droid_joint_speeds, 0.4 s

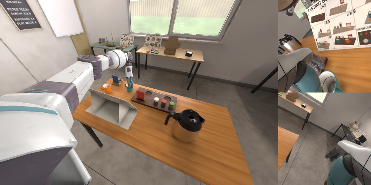R joints 22 76 48 116 84 -103 16, 482 -578 1299, 0 0 -100, 100 0 0, 119, tips 21 -14 152, 30 130 154, 6 130 155. L joints 101 51 -92 38 119 -105 -138, 707 618 896, 0 0 -100, 56 83 0, 92, tips 21 -1 154, 30 -114 155, 6 -114 155. Torso joints 478. Base. Head 39 41. Camera 181 53 1448, 58 48 -66, 64 -77 0

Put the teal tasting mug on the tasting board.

[0.00, 0.00, 0.00, 0.00, 0.00, 0.00, 0.00, 0.00, 0.000, 0.000, 0.000, 0.000, 0.000, 0.000, 0.000, 0.000, 0.000, -0.07, -0.04, 0.03, -0.08, -0.01, 0.02, -0.05, 0.22, 0.000, 0.000, 0.000, 0.000, 0.000, 0.000, 0.000, 0.000, 0.000, 0.000, 0.000, 0.000, 0.000, 0.00, 0.00]
